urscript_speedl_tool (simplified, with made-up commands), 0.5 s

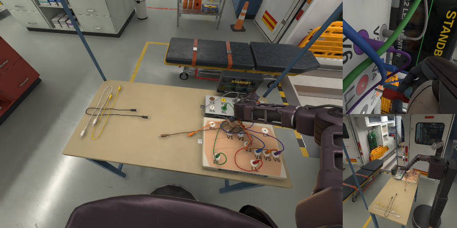R 414 555 412, 83 56 5, -4 -3 100, 2, tips 14 27 90, 16 46 92, 6 38 53, -9 36 47, -18 35 42. Base. Head 8 57. Camera 1490, 0 84 54, 100 0 0

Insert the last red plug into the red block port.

speedl(in_tool([0.004, 0.000, 0.005, 0.01, 0.01, -0.01]), a=5)
rq_move(255)
set_thumb([-0.003, -0.016, 0.011])
set_index([-0.004, 0.015, 0.013])
set_middle([0.000, 0.000, 0.000])
set_ring([0.000, 0.000, 0.000])
set_little([0.000, 0.000, 0.000])
set_base([0.000, 0.000, 0.000])
set_head([0.00, 0.00])
